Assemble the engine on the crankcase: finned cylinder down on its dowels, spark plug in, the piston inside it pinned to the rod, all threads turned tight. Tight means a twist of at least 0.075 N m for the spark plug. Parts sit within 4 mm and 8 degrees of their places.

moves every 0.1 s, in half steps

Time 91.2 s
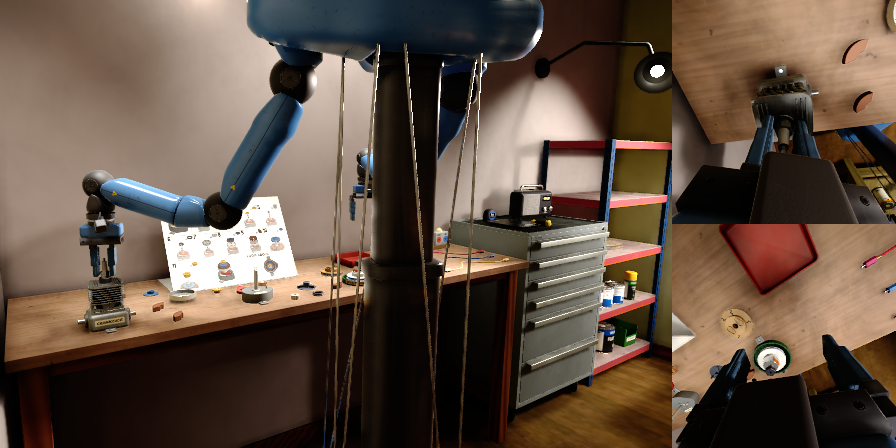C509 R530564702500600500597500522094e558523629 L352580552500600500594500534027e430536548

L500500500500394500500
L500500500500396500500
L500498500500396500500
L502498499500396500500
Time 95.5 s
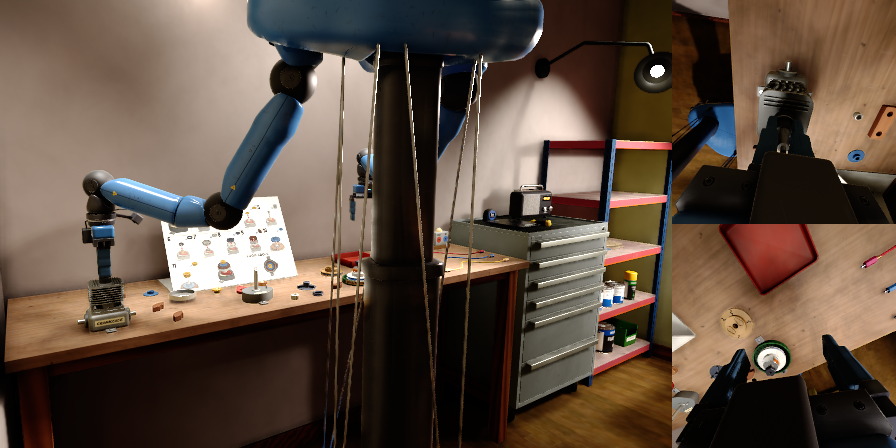C509 R530564702500600500597500523094e558523629 L352580551500600500450500587018e430536548

L500500500500480500500
L500500500500458500500
hold
hold
hold
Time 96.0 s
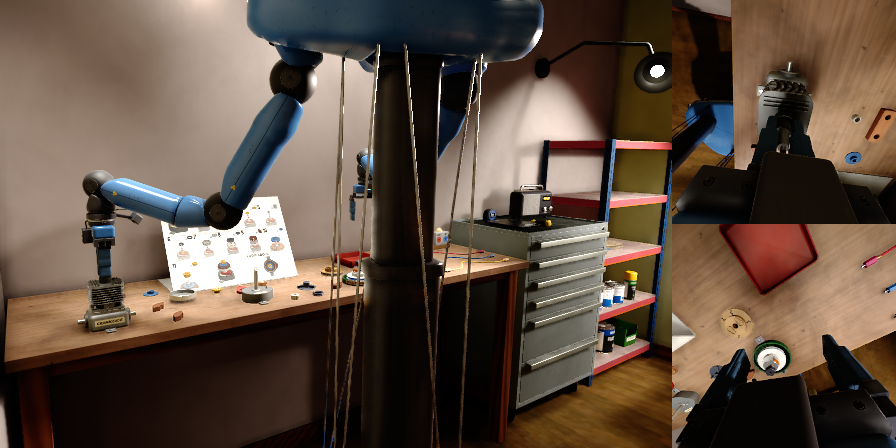C509 R530564702500600500597500522094e558523629 L351580551500600500447500585019e430536548

L500500500500512500500
L500500500500524500500
L500500500500528500500
L500500500500528500500
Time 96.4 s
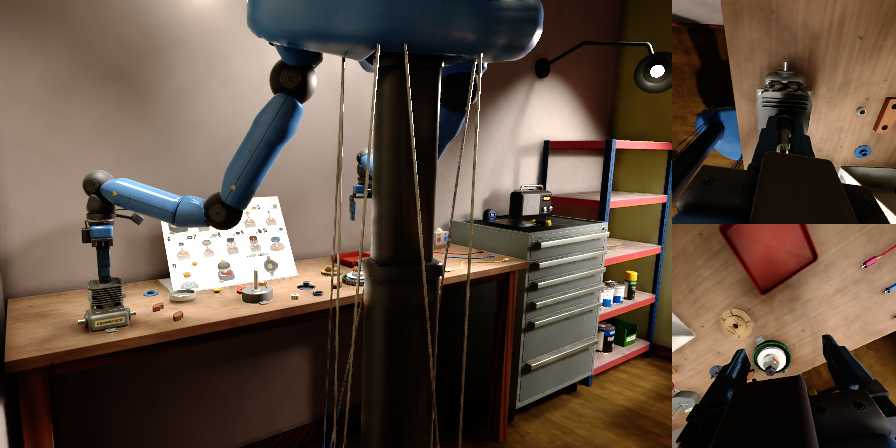C509 R530564702500600500597500522094e558523629 L351580551500600500457500591019e430536548

hold
L500500500500506500500
hold
hold
L500500500500506500521
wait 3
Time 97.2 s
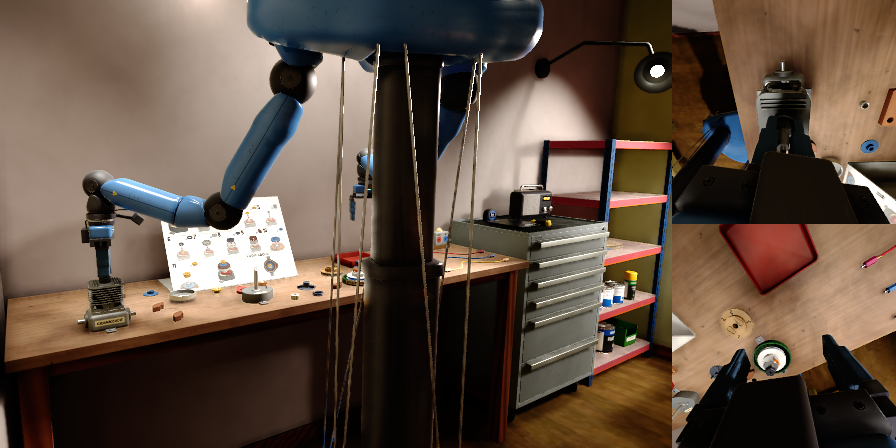C509 R530564702500600500597500522094e558523629 L351580551500600500465500594019e430536548

hold
hold
hold
L502498499500500500500
